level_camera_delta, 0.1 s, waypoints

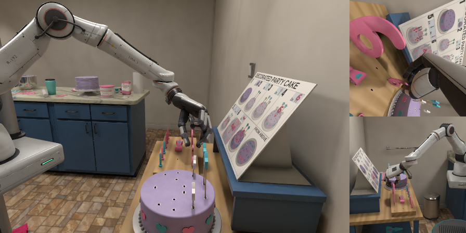R 78 311 719, -4 82 -56, 100 -1 -8, 21, tips 21 45 177, 34 88 178, 9 87 178, -14 57 94, -30 55 85. Camera 1306, 1 28 96, 100 -2 0

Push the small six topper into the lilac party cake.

R499509495499500501490t500506500i500494500m500495500r500500500l500501500
